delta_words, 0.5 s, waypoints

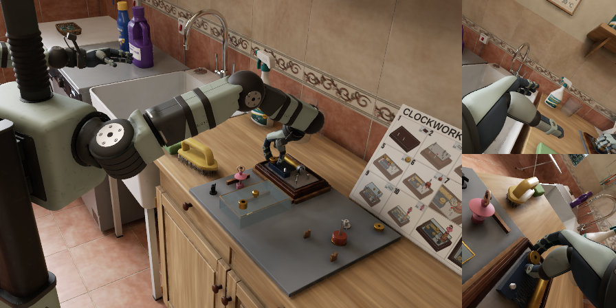R 150 691 1147, 0 100 0, -61 0 79, 30, tips 12 18 104, 20 61 105, 5 60 105, -8 34 55. L -341 490 1414, 93 15 -33, -33 0 -94, 81, tips 13 10 103, 18 -89 104, 3 -89 105, -11 -90 102. Base. Camera 761, 2 51 86, 100 -3 0

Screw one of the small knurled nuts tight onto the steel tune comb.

R right 0 tipaway 0 close 12t500505500i500493500m500492500r500500500 L right 0 tipaway 0 B500500500
